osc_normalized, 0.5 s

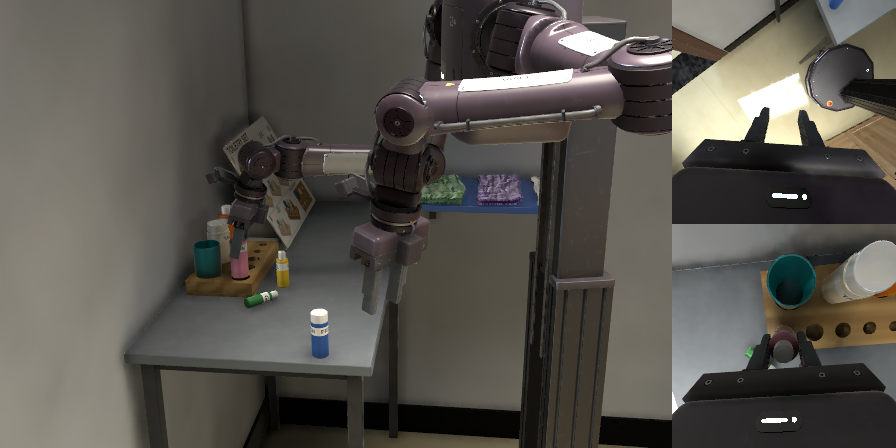R 544 -231 100, 25 -6 -97, -23 -97 0, 36. L 306 360 233, 11 -13 -98, -76 -65 0, 41. Base. Camera 440 1358 688, -7 -94 -32, -100 8 -2

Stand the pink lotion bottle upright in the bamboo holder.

[-0.001, -0.005, -0.051, 0.000, 0.000, 0.000, 0.45, 0.000, 0.000, 0.000, 0.000, 0.000, 0.000, 0.26, 0.000, 0.000, 0.000]
